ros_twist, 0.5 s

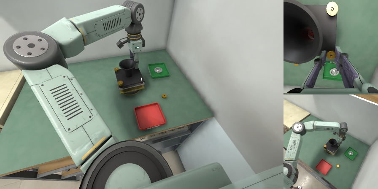R 753 -127 119, 0 0 -100, 100 6 0, 25. Base. Head -15 52. Camera 229 -20 519, 60 -16 -79, -26 -96 0

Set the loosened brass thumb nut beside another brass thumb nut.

twist: {linear: {x: 0.002, y: -0.001, z: 0.000}, angular: {x: 0.02, y: 0.08, z: -1.79}}
gripper: {position: 0.031}
cmd_vel: {linear: {x: 0.000, y: 0.000}, angular: {z: 0.000}}
head: {pan: 0.00, tilt: 0.00}
